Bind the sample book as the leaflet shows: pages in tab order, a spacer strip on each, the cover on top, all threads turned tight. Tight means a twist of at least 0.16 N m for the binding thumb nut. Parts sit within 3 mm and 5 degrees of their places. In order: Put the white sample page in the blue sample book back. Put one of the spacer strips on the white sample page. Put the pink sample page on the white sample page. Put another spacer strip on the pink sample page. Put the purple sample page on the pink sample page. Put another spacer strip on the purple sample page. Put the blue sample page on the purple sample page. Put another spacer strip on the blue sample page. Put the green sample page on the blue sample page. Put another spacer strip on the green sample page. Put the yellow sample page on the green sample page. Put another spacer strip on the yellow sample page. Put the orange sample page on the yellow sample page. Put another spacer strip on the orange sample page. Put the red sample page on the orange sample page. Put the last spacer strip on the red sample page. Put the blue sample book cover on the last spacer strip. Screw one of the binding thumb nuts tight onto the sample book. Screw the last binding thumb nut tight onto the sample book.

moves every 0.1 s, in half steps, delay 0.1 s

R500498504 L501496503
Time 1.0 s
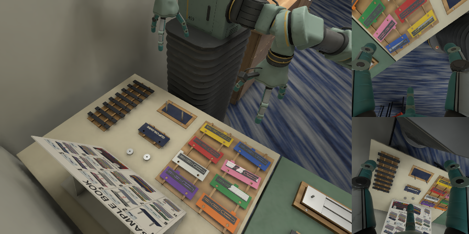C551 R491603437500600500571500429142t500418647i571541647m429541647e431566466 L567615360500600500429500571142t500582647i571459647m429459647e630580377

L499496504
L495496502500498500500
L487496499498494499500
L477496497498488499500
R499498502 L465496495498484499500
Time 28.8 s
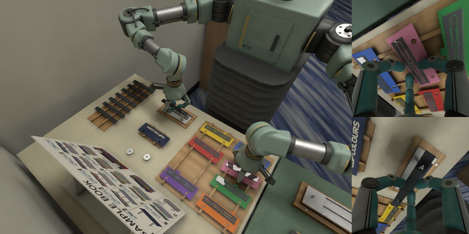C551 R500664397503600505562494578020t500481633i514510632m486510631e457595450 L563675328503600506446507416026t500525632i515489632m485489632e628606305

R500524500497500503500 L501496503
R501542503 L501482503
R501548503 L501464503
R501550503 L495434507
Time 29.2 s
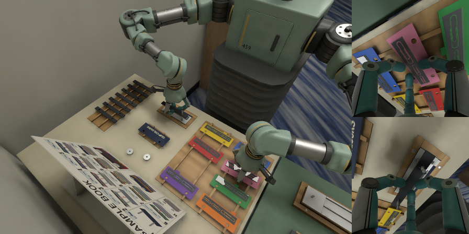C551 R500671397502600504562496579020t500481633i514510632m486510631e457598450 L563673328504600506446507416025t500526633i514489631m486489632e628604305

R502542501t500505497i499497499m501497499 L490414513
R502526501t500502499i500499500m500499500 L477408532
Rt500499500i501500500m499500500 L465418551497502501500
Rt500498500i502501500m498501500 L448442572
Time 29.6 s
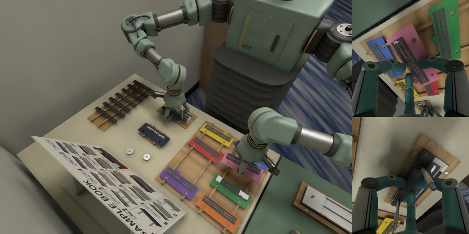C551 R500676397502600504562496579021t500480633i514511632m486511632e458602450 L560660331503600506446507416024t500526633i514490631m486490631e626599304

R501494503t500497500i503502500m497501500 L436466584495504502500
R501474503m497501500 L428484594
R499448502497500501500t500498500i502501500m498501500 L425492597497504503500
R499420502497500503500i503500500m498500500 L426496600497504503500
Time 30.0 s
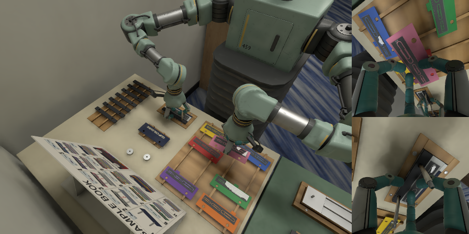C551 R500674397502600504562496579027t500477633i517512632m483512632e458602450 L549655345502600503444504417024t500526633i514490631m486490631e609596305

R497404501495500502500m498500501 L427498598496504505500
R478410502t500500499 L429498599496504505500e385516556
R450428502 L427498598496502505500
R413456502 L426498600497504503500
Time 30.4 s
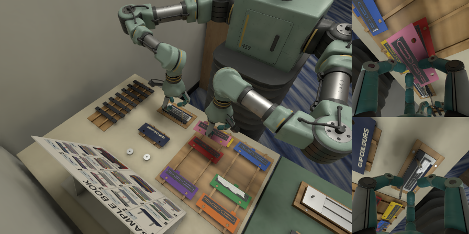C551 R497660397501600501562499579030t500476633i519512632m481512632e456593452 L536655362501600501442501418024t500526633i513490631m486490631e589598313

R385476502503500499500m499500500 L425498597497504503500
R367492503503500497500 L427498598495504502500
R361498503506500496500 L427498596496504505500
R362498501 L427496596496504505500
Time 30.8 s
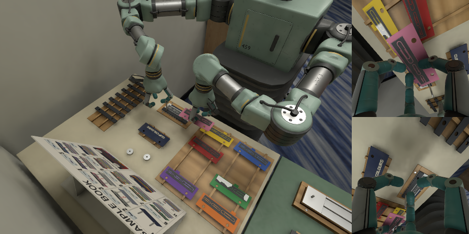C551 R477656397502600502562497579030t500477632i519512632m480512632e455587461 L522655379500600498441498419024t500526633i513490631m486490631e570599325

R362498501505500498500 L429498597496504505500
R364498502505500498500 L433502592496504505500
R362500501 L438508585496502505500
R364502502503500497500 L453516563
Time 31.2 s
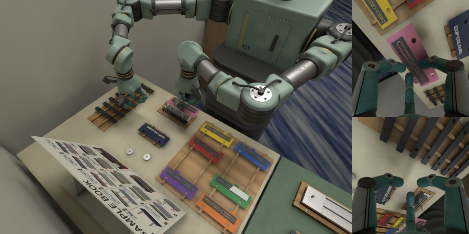C551 R453656397505600506562492578030t500477632i519512632m480512632e455585464 L509655395497600495439495421024t500526633i513490631m486490631e555598341

R366508501504500500500 L470520542499502504500
R375522500504500500500 L488514519
R395538499504500500500 Le499516508
R428550502
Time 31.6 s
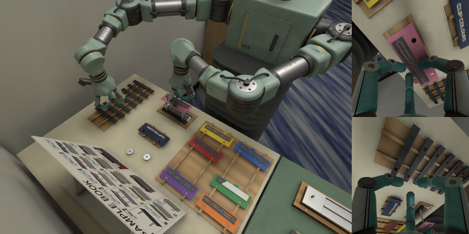C551 R429659397507599508562489578030t500477632i519512632m480512632e455585456 L503658402496600494438493422024t500526633i513490631m486490631e549599350

R461548502
R487534501
R499514502
hold
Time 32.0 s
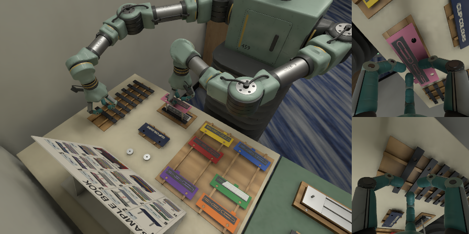C551 R422667397508599509562488578030t500477632i519512632m480512632e457591449 L503658402496600495438493422024t500526633i513490631m486490631e550600351

hold
hold
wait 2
R504496500 L503498499
hold
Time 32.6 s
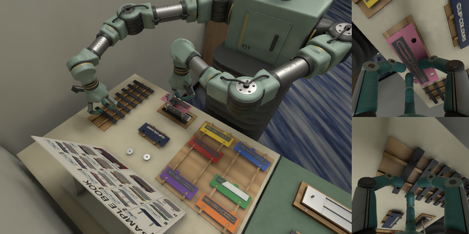C551 R422667397507599509562489578030t500477632i519512632m480512632e457591449 L503658402496600495438493422024t500526633i513490631m486490631e550600350

hold
R505508498 L504500500501498498500
R504524495 L505500498503498499500
R503538497 L506500500
R503544497 L504500500
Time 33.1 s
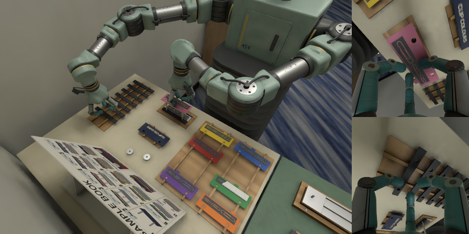C551 R422670396507599509562489578030t500477632i519512632m480512632e457592448 L504659402496600495439494421024t500526633i513490631m486490631e550601350

R504540500 L504502501
R504532501t500504500i497498500m503498500 L503506499
R504518501t500512500i491494500m510494500 L502508501
Ri491494500m510494500 L504508500
